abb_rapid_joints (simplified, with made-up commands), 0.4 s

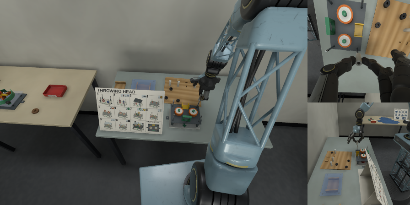R joints 15 24 -5 121 4 33 -15, 580 -182 1015, 3 -1 -100, 99 -14 3, 12, tips 0 -19 175, 30 99 175, 0 16 177, -30 98 175. Torso joints 569. Base. Camera 15 194 1714, 61 -8 -79, -12 -99 0
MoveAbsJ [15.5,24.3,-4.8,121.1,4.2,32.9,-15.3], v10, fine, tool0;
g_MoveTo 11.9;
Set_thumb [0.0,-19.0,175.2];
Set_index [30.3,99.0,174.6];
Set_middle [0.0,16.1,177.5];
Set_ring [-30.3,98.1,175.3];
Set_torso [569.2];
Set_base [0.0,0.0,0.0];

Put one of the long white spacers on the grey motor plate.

MoveAbsJ [15.4,24.9,-4.8,120.9,4.1,33.2,-15.3], v20, fine, tool0;
g_MoveTo 0.0;
Set_thumb [0.0,-13.5,173.1];
Set_index [30.3,94.3,176.6];
Set_middle [0.0,6.0,173.5];
Set_ring [-30.3,94.1,176.4];
